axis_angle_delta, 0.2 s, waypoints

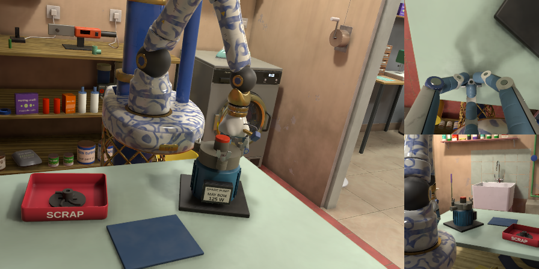R 328 197 23, 0 0 -100, -21 -98 0, 10, tips 0 -13 145, 11 5 146, -12 7 146. Base. Camera 1257 -263 486, -87 34 -35, 31 94 14

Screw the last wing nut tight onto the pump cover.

position: 0.1 -0.1 2.2; rotation: -0.04 -0.02 1.00 6.4; gripper: 0.0; thumb: 0.0 0.5 -0.2; index: -0.9 -0.4 -0.5; middle: 1.1 -0.6 -0.6
base: 0.0 0.0 0.0
